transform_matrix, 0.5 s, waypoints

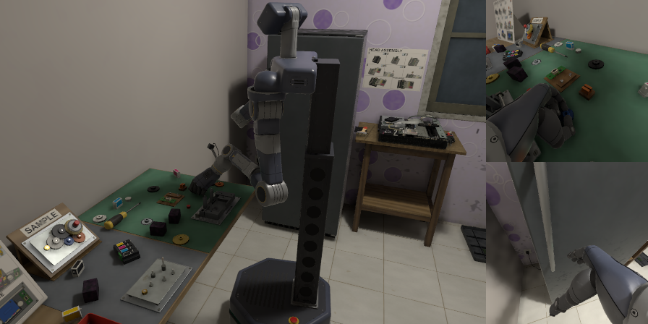R 180 -765 136, 40 -36 -84, -67 -75 0, 96, tips 15 -12 123, 21 106 124, 4 106 125, -13 107 122, -28 104 102. L 391 86 2, 36 -26 -90, -58 -82 0, 2, tips 18 -34 106, 18 -59 107, 6 -44 70, -10 -40 62, -21 -39 57. Base. Camera -71 1358 733, 18 -90 -40, -98 -20 1
right matrix: 0.630 -0.667 0.399 0.180 -0.563 -0.745 -0.356 -0.765 0.535 0.000 -0.845 0.136; gripper: 0.096; thumb: 0.015 -0.012 0.123; index: 0.021 0.106 0.124; middle: 0.004 0.106 0.125; ring: -0.013 0.107 0.122; little: -0.028 0.104 0.102
left matrix: 0.733 -0.579 0.356 0.391 -0.519 -0.815 -0.258 0.086 0.440 0.005 -0.898 0.002; gripper: 0.002; thumb: 0.018 -0.034 0.106; index: 0.018 -0.059 0.107; middle: 0.006 -0.044 0.070; ring: -0.010 -0.040 0.062; little: -0.021 -0.039 0.057
base: 0.000 0.000 0.000

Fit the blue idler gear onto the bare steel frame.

right matrix: 0.630 -0.665 0.400 0.180 -0.562 -0.746 -0.356 -0.765 0.535 -0.001 -0.845 0.136
left matrix: 0.733 -0.581 0.354 0.390 -0.520 -0.814 -0.259 0.087 0.439 0.006 -0.899 0.008; gripper: 0.001; thumb: 0.018 -0.037 0.105; index: 0.018 -0.056 0.106; middle: 0.006 -0.044 0.066; ring: -0.011 -0.042 0.059; little: -0.021 -0.040 0.054
base: 0.000 0.000 -0.001
